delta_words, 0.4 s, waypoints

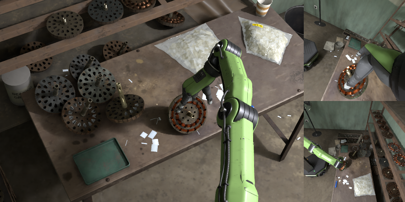R 183 1298 904, 0 99 -16, -94 -5 -35, 72, tips 15 -12 123, 15 106 124, 6 43 74, -10 40 66. Camera 1447, 3 82 58, 100 -3 0

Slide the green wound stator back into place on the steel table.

R up 30 tipaway 0 close 1t500500500i500500500m500500500r500500500
